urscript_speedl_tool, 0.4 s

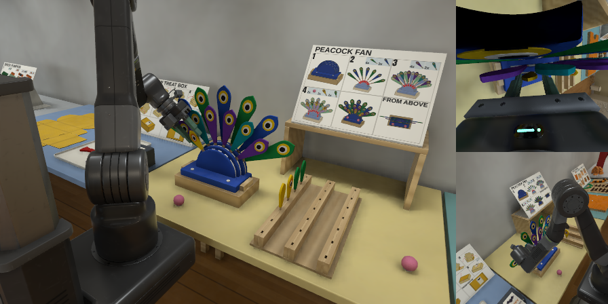R -111 375 1001, 68 73 -8, 65 -65 -40, 41. Base. Camera 557, 1 40 92, 100 -3 0

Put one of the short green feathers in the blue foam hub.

speedl(in_tool([0.004, 0.001, -0.028, 0.00, 0.00, 0.00]), a=5)
rq_move(159)
set_base([0.000, 0.000, 0.000])
